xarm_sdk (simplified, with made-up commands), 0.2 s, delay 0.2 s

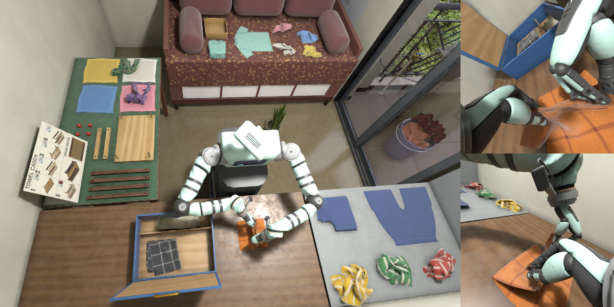R 430 11 89, -8 47 -88, 97 23 3, 0, tips 12 33 105, 15 44 106, 4 42 105. L 530 7 84, -9 14 -99, -35 92 16, 0, tips 11 -32 106, 18 -41 105, 4 -43 107. Base. Camera 722 -301 1580, -44 13 -89, 11 99 9
right.set_servo_cartesian([429.9, 11.2, 88.6, 178.0, -28.6, 104.4])
right.set_gripper_position(0)
right.move_thumb(11.6, 32.9, 105.1)
right.move_index(15.0, 44.1, 105.8)
right.move_middle(4.3, 42.1, 105.1)
left.set_servo_cartesian([529.5, 7.1, 84.5, 170.6, -1.7, -158.7])
left.set_gripper_position(0)
left.move_thumb(11.1, -32.4, 106.2)
left.move_index(18.3, -41.3, 105.3)
left.move_middle(3.6, -42.6, 106.7)
base.move(0.0, 0.0, 0.0)

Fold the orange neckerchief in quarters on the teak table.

right.set_servo_cartesian([428.6, -13.2, 55.5, 179.7, -31.5, 104.5])
right.move_thumb(14.3, 51.9, 97.5)
right.move_index(16.2, 31.3, 100.5)
right.move_middle(4.3, 36.0, 102.0)
left.set_servo_cartesian([529.4, -19.9, 53.3, 166.3, -0.1, -161.4])
left.move_thumb(14.6, -57.0, 97.4)
left.move_index(15.9, -26.9, 99.4)
left.move_middle(3.5, -34.0, 102.1)
